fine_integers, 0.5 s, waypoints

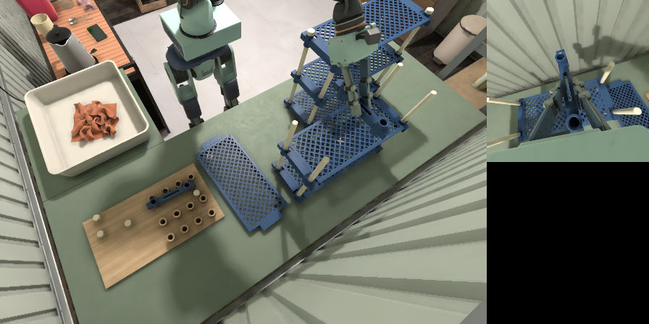R 719 145 1224, 68 -2 -73, -3 -100 0, 22. Base. Camera 887 -336 1738, -34 23 -91, 53 84 1
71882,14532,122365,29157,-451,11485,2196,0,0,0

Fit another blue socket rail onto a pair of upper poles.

71043,33955,122749,29261,-120,11585,138,1,4,0
